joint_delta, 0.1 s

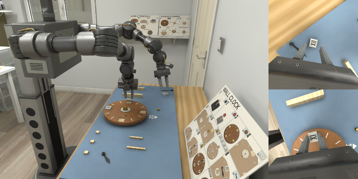R joints 96 9 -113 99 -54 2 -88, 491 -8 81, 0 24 -97, 100 -3 0, 29. L joints 94 20 -125 61 -40 20 -88, 709 211 71, 22 -26 -94, -76 -65 0, 46. Torso joints 754. Camera 655 -991 566, -12 91 -40, 99 13 0

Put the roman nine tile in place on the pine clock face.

R495501499500503493500471 L500501500500500500500500
